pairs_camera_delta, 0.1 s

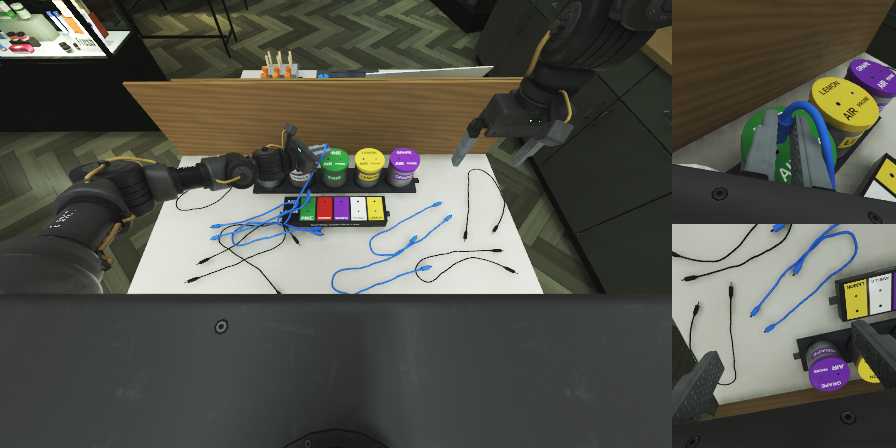R 301 -129 445, 0 46 89, -100 0 0, 110. L -36 -241 729, 72 -38 58, 64 68 -35, 12. Base. Head 0 63. Camera 708, 0 -46 -89

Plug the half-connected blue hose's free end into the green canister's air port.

R: position x=+0 y=+0 z=+0 | L: position x=+3 y=-1 z=+3 rotation rx=+0.0 ry=+0.0 rz=-0.1 grip=-12 | base forward=+0 left=+0 turn_left=+0.0
